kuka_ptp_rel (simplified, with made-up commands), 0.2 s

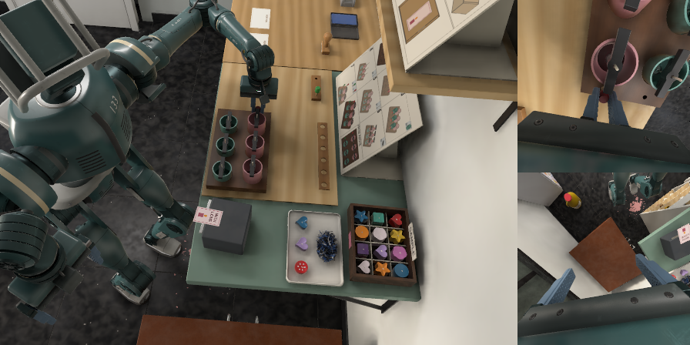R joints -8 131 34 99 -45 101 -151, 356 -322 317, 0 0 -100, 0 100 0, 110. L joints 91 90 -85 120 -87 95 -36, 339 408 65, 0 0 -100, -91 -42 0, 17. Torso joints 370. Base. Camera 719 -362 1031, -23 49 -84, 88 48 4

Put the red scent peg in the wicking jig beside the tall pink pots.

L: PTP_REL {A1 -0.40, A2 0.06, A3 -0.28, A4 0.07, A5 -0.33, A6 -0.59, A7 -0.01}
L: GRIP(11.0)
